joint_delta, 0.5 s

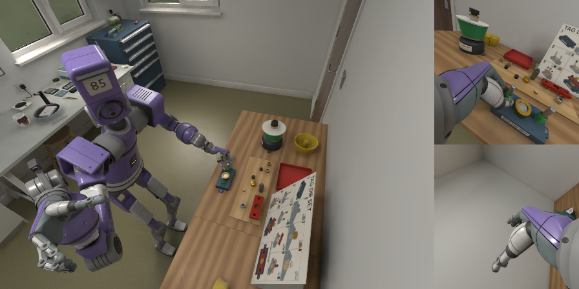R joints 82 43 23 131 22 -99 98, 410 -428 628, 97 20 16, 19 -98 8, 96, tips 15 -12 123, 21 106 124, 4 106 125, -13 107 122. L joints 8 37 -10 126 5 -47 97, 467 205 46, 52 -58 -63, -75 -67 0, 7, tips 15 -31 124, 15 -62 126, 6 -44 65, -10 -42 58. Torso joints 468. Base. Camera 728 -493 1009, -28 63 -72, 94 34 -7

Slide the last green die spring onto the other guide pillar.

L500499500498499502500506t500505500i499494500m500500500r500501501 B500500500
